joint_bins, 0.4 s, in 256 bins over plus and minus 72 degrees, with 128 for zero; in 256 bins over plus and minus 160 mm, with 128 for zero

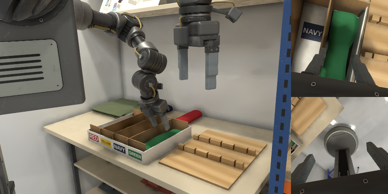R joints 135 1 -126 126 -38 19 -151, 382 -62 1151, 0 0 -100, 0 -100 0, 110. L joints 81 40 -122 120 -67 -46 19, 436 323 894, 33 18 -93, 48 -88 0, 54. Torso joints 856. Base. Camera 114 -545 1259, 28 92 -26, 95 -31 -6

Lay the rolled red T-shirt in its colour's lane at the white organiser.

128 128 128 128 128 128 128 255 133 144 131 112 145 141 90 177 127 128 128 128
